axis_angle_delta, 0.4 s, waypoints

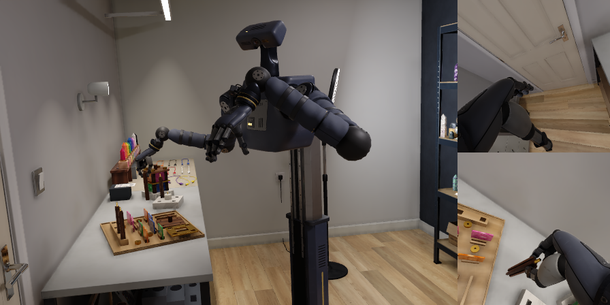R 330 -676 208, 1 1 -100, 87 -49 0, 4, tips 15 33 123, 16 58 125, 6 46 63, -10 43 56, -22 42 51. L 457 319 436, 0 0 -100, -100 0 0, 96, tips 15 12 123, 21 -106 124, 4 -106 125, -13 -107 122, -28 -104 102. Base. Camera 1071 1307 625, -52 -84 -16, -84 54 -6

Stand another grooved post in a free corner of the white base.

right position: -8.6 -7.0 -1.6; rotation: -0.03 0.00 -1.00 7.6; gripper: 0.0; thumb: 0.2 1.5 -0.5; index: 0.3 -1.5 -0.6; middle: 0.0 0.0 0.0; ring: 0.0 0.0 0.0; little: 0.0 0.0 0.0
left position: 0.0 0.0 0.0
base: 0.0 0.0 0.0
